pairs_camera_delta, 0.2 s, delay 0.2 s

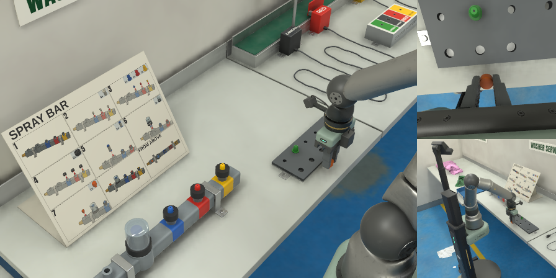R 314 56 1459, 0 75 66, 66 -50 56, 20. Base. Camera 1047, 0 -75 -67

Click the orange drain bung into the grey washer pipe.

position x=-62 y=-6 z=-65 rotation rx=-0.1 ry=+0.0 rz=+0.0 grip=-8 | base forward=+0 left=+0 turn_left=+0.0
